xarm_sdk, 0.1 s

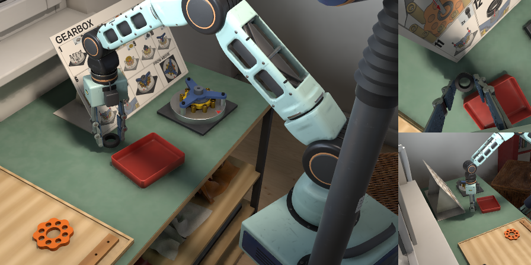R 585 183 47, 0 1 -100, -19 -98 -1, 47. Base. Camera -346 660 903, 59 -50 -63, -62 -78 4
arm.set_servo_cartesian([585.0, 183.5, 46.9, -179.7, 0.2, -10.9])
arm.set_gripper_position(288)
base.move(0.0, 0.0, 0.0)

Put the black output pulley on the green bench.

arm.set_servo_cartesian([585.0, 182.8, 37.7, -179.5, 0.0, -11.0])
arm.set_gripper_position(228)
base.move(-0.1, 0.1, 0.0)
